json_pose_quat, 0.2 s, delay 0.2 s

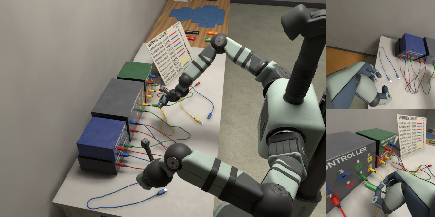R 612 -257 919, 54 33 -77, 24 -94 -24, 0, tips 14 29 90, 16 44 92, 6 37 53, -8 36 48. L 478 316 1151, -11 -84 -53, -64 -35 69, 15, tips 14 -20 90, 14 -58 92, 5 -36 63, -8 -34 55. Base. Camera 314 839 1867, 18 -74 -65, -97 -23 -1
{"right": {"position": [0.612, -0.257, 0.919], "rotation": [0.153, -0.938, -0.077, -0.302], "gripper": 0.000, "thumb": [0.014, 0.029, 0.090], "index": [0.016, 0.044, 0.092], "middle": [0.006, 0.037, 0.053], "ring": [-0.008, 0.036, 0.048]}, "left": {"position": [0.478, 0.316, 1.151], "rotation": [0.472, 0.812, -0.323, 0.121], "gripper": 0.015, "thumb": [0.014, -0.020, 0.090], "index": [0.014, -0.058, 0.092], "middle": [0.005, -0.036, 0.063], "ring": [-0.008, -0.034, 0.055]}, "base": [0.000, 0.000, 0.000]}

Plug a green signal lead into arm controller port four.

{"right": {"position": [0.638, -0.276, 0.908], "rotation": [0.120, -0.941, 0.023, -0.315], "thumb": [0.015, 0.034, 0.088], "index": [0.017, 0.039, 0.089], "middle": [0.006, 0.037, 0.054], "ring": [-0.008, 0.036, 0.047]}, "left": {"position": [0.477, 0.316, 1.151], "gripper": 0.014, "ring": [-0.009, -0.034, 0.055]}}
